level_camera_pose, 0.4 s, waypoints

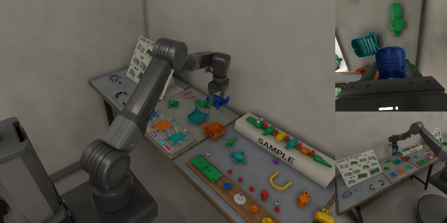R 251 704 1020, 0 100 0, 77 0 64, 76. Base. Camera 815, -1 61 80, 100 1 0
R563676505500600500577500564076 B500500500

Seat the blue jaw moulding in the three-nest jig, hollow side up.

R532675506500600500599500514070
